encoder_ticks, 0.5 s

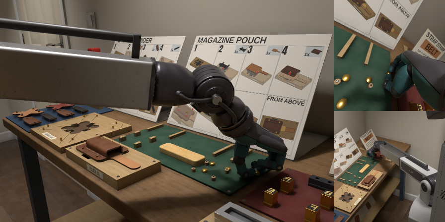R joints 28 80 305 12 -44 -18, 844 -375 -5, 0 1 -100, 96 -26 0, 0, tips 18 36 104, 20 57 103, 6 34 82, -8 30 74, -17 31 65. Torso joints 638. Base. Camera 385 -740 306, 54 80 -28, 82 -57 -6
2366,2957,305,2179,1545,1842,0,18,36,104,20,57,103,6,34,82,-8,30,74,-17,31,65,638,0,0,2048

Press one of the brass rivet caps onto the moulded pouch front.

2365,2971,302,2176,1530,1847,0,18,39,102,20,53,102,6,32,75,-8,28,68,-16,30,61,638,0,0,2048
